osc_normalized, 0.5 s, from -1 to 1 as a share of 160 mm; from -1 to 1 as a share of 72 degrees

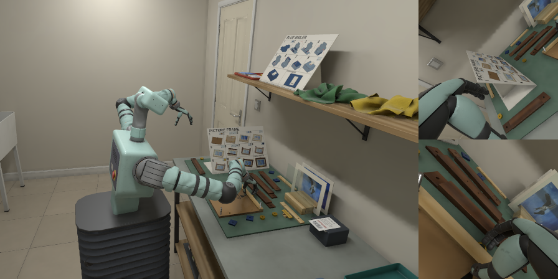R 639 -88 864, 0 2 -100, 99 -13 0, 33, tips 13 16 104, 20 62 105, 6 62 105. L 408 365 1154, 0 0 -100, -100 4 0, 81, tips 13 10 103, 20 -89 104, 6 -90 105. Base. Camera -168 -1210 1635, 41 85 -33, 91 -42 5

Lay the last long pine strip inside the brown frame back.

[-0.072, -0.077, 0.448, -0.001, 0.001, 0.007, 0.19, 0.000, 0.000, 0.000, 0.000, 0.000, 0.000, 0.000, 0.000, 0.000, 0.000, 0.000, 0.000, 0.000, 0.000, 0.000, -1.00, 0.000, 0.000, 0.000, 0.000, 0.000, 0.000, 0.000, 0.000, 0.000, 0.000, 0.000, 0.000]
